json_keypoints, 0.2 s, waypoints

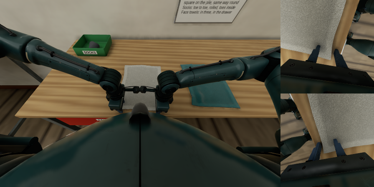R 321 -92 834, 7 -1 -100, 100 -5 7, 41. L 329 98 834, 6 0 -100, -100 7 -6, 46. Base. Head 0 55. Camera 100 0 1272, 58 0 -82, 0 -100 0
{"right": {"points": [313.1, -91.7, 953.8, 290.9, -90.8, 832.0, 351.8, -94.0, 836.3]}, "left": {"points": [321.5, 97.7, 953.8, 295.6, 99.9, 832.0, 361.7, 95.4, 836.0]}, "base": [0.0, 0.0, 0.000], "head": [-0.001, 0.958]}

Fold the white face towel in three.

{"right": {"points": [318.1, -92.1, 951.5, 307.0, -91.5, 829.9, 351.9, -94.3, 834.2]}, "left": {"points": [327.4, 97.7, 950.5, 315.4, 99.2, 829.0, 360.3, 96.1, 832.9]}, "base": [0.1, 0.1, 0.000]}
